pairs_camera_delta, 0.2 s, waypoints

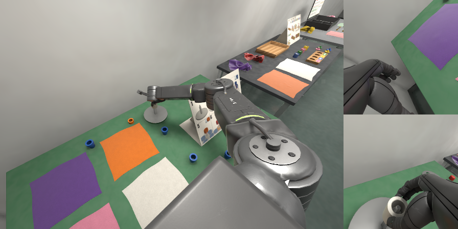R -107 -72 822, -29 54 79, 38 -69 62, 30, tips 13 16 104, 21 59 105, 6 60 105, -9 36 47, -18 35 43. L -534 463 346, 0 67 74, 64 57 -51, 81, tips 13 10 103, 18 -89 104, 3 -90 105, -11 -90 102, -24 -88 86. Base. Head -40 48. Camera 1528, 0 -67 -74

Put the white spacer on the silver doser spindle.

R: position x=+0 y=+5 z=+6 grip=-15 thumb thumb_x=+3 thumb_y=+27 thumb_z=-8 index index_x=-2 index_y=-13 index_z=-3 middle middle_x=-1 middle_y=-13 middle_z=-5 ring ring_x=+0 ring_y=-1 ring_z=+0 little little_x=+0 little_y=+0 little_z=+0 | L: position x=+0 y=+0 z=+0 rotation rx=+0.0 ry=+0.0 rz=+0.0 | base forward=+0 left=+0 turn_left=+0.0
